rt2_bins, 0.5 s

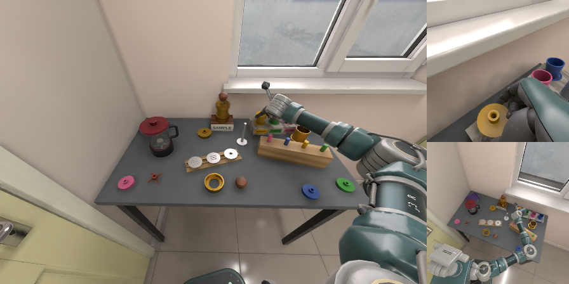R 694 -415 102, 59 21 -78, 33 -94 0, 37, tips 16 11 124, 15 81 126, 7 44 70, -10 41 63, -21 39 57. Base. Head -13 44. Camera 133 -23 518, 70 -16 -70, -22 -97 0

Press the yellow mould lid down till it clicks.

0 128 128 135 128 128 128 143 128 125 128 128 131 128 128 128 129 128 128 129 128 128 129 128 128 128 128 128
